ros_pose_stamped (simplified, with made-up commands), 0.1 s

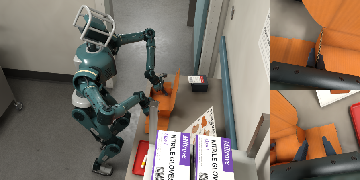R 466 -175 118, 51 18 -84, 4 -98 -18, 44. L 494 138 21, 61 -2 -79, 1 -100 3, 2. Base. Camera 606 -1357 1410, -17 72 -67, 98 20 -3
right_pose: {position: {x: 0.4657, y: -0.1751, z: 0.1176}, orientation: {x: -0.960, y: 0.003, z: -0.263, w: 0.096}}
right_gripper: {position: 0.0435}
left_pose: {position: {x: 0.4939, y: 0.1385, z: 0.0214}, orientation: {x: 0.946, y: 0.009, z: 0.324, w: 0.012}}
left_gripper: {position: 0.0022}
base: {forward: 0.0000, left: 0.0000, turn_left: 0.000}

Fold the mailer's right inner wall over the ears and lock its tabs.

right_pose: {position: {x: 0.4655, y: -0.2233, z: 0.1043}, orientation: {x: -0.953, y: 0.018, z: -0.269, w: 0.136}}
right_gripper: {position: 0.0035}
left_pose: {position: {x: 0.4972, y: 0.1427, z: 0.0094}, orientation: {x: 0.944, y: 0.028, z: 0.324, w: 0.051}}
left_gripper: {position: 0.0000}
base: {forward: 0.0000, left: -0.0001, turn_left: 0.000}
